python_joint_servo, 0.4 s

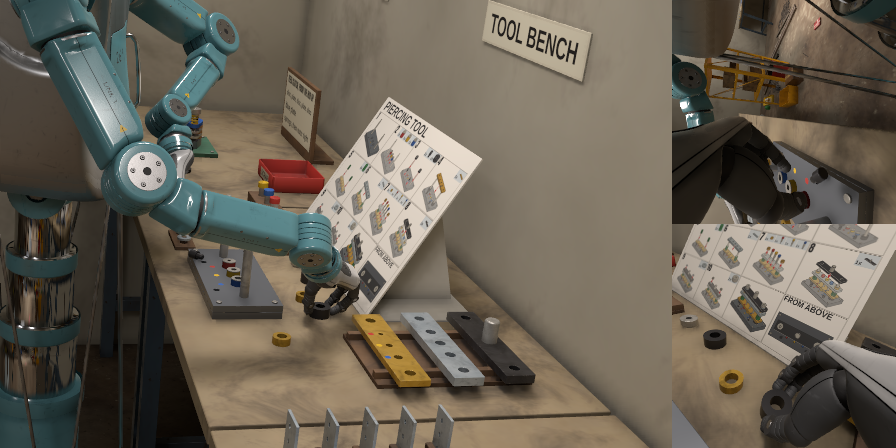R joints 31 22 -33 60 74 -50 -24, 499 -148 839, -22 41 -88, 88 47 0, 29, tips 15 25 124, 24 69 125, 6 69 125. L joints 63 35 -122 126 -11 -40 22, 266 21 905, 55 -14 -82, 24 97 -1, 16, tips 15 -25 124, 16 -68 125, 6 -43 74. Torso joints 430. Base. Camera 325 -1789 1520, 10 95 -31, 99 -7 12
right.servo_j([0.540, 0.385, -0.569, 1.039, 1.298, -0.870, -0.412])
right.gripper.move(0.029)
right.move_thumb(0.015, 0.025, 0.124)
right.move_index(0.024, 0.069, 0.125)
right.move_middle(0.006, 0.069, 0.125)
left.servo_j([1.101, 0.617, -2.132, 2.194, -0.189, -0.701, 0.379])
left.gripper.move(0.016)
left.move_thumb(0.015, -0.025, 0.124)
left.move_index(0.016, -0.068, 0.125)
left.move_middle(0.006, -0.043, 0.074)
torso.move(0.430)
base.move(0.000, 0.000, 0.000)

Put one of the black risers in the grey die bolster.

right.servo_j([0.540, 0.384, -0.569, 1.036, 1.297, -0.870, -0.412])
right.gripper.move(0.014)
right.move_thumb(0.016, 0.039, 0.121)
right.move_index(0.023, 0.061, 0.124)
right.move_middle(0.007, 0.064, 0.124)
left.servo_j([1.131, 0.687, -2.179, 2.144, -0.354, -0.425, 0.266])
left.move_middle(0.006, -0.044, 0.073)
